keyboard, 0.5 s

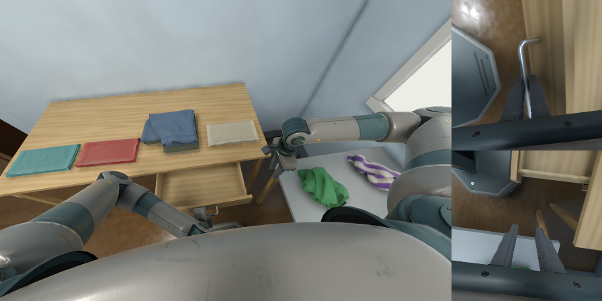R 217 622 282, 1 100 -7, -13 7 99, 34. L -109 816 131, -6 92 40, -16 -40 90, 11. Base. Head -9 57. Camera 1523, 0 84 54, 100 0 0

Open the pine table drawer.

L> d5 s27 k2 x11
